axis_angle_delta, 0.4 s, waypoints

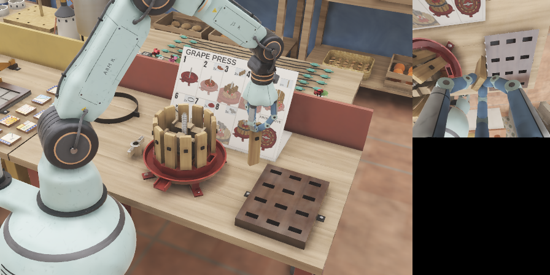R 393 -314 213, 1 0 -100, -59 -80 0, 8, tips 0 -17 146, 6 7 143, -6 7 143. Base. Camera -660 -647 946, 74 35 -58, 44 -90 2

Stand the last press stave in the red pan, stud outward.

position: -2.5 10.7 1.8; rotation: 0.02 0.01 1.00 31.4; gripper: 0.0; thumb: 0.0 2.3 -1.3; index: -0.8 -1.7 -1.0; middle: 0.6 -1.7 -0.8
base: 0.0 0.0 0.0
